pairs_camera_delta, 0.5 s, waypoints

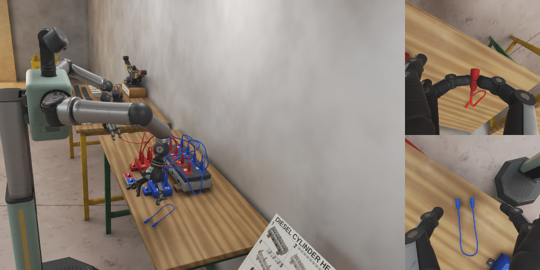R -254 290 1583, -28 96 3, -87 -26 41, 95, tips 0 -59 146, 23 102 129, 0 53 147, -23 103 129. L -598 -11 2192, -4 90 44, -75 -32 58, 7, tips 0 16 128, 23 -78 145, 0 -9 131, -23 -78 145. Base. Camera 1026, 9 -92 -38

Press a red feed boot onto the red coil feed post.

R: position x=-5 y=+37 z=+11 rotation rx=-0.2 ry=+0.0 rz=+0.1 grip=-33 thumb thumb_x=+0 thumb_y=+14 thumb_z=-2 index index_x=+0 index_y=+0 index_z=+0 middle middle_x=+0 middle_y=-22 middle_z=-15 ring ring_x=+0 ring_y=-1 ring_z=+0 | L: position x=+70 y=+34 z=-85 rotation rx=+15.1 ry=+24.1 rz=-11.1 grip=-7 thumb thumb_x=+0 thumb_y=-8 thumb_z=-4 index index_x=+0 index_y=+0 index_z=+0 middle middle_x=+0 middle_y=+12 middle_z=-8 ring ring_x=+0 ring_y=+0 ring_z=+0 | base forward=+0 left=+0 turn_left=+0.0
